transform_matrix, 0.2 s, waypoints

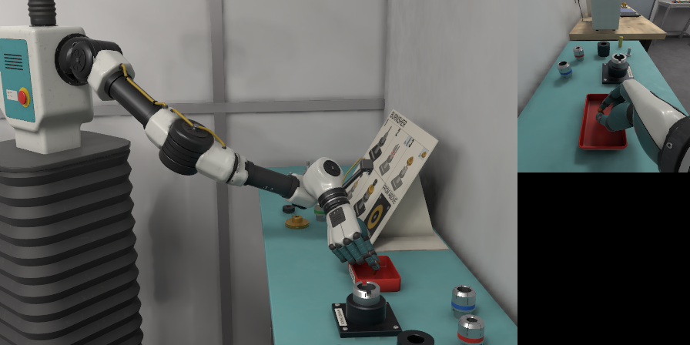R 194 -837 41, 25 -53 -81, -91 -42 0, 0, tips 16 37 124, 16 58 126, 7 44 67, -10 42 60, -22 40 54. Base. Camera -884 -1444 578, 73 63 -27, 65 -76 -2
matrix: 0.338 -0.907 0.250 0.194 -0.735 -0.420 -0.533 -0.837 0.588 -0.004 -0.809 0.041; gripper: 0.000; thumb: 0.016 0.037 0.124; index: 0.016 0.058 0.126; middle: 0.007 0.044 0.067; ring: -0.010 0.042 0.060; little: -0.022 0.040 0.054
base: 0.000 0.000 0.000

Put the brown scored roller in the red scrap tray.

matrix: 0.338 -0.907 0.250 0.195 -0.733 -0.421 -0.534 -0.836 0.590 -0.003 -0.808 0.034; thumb: 0.016 0.042 0.123; index: 0.017 0.053 0.124; middle: 0.006 0.044 0.068; ring: -0.011 0.042 0.060; little: -0.021 0.040 0.055
base: 0.000 0.000 0.001
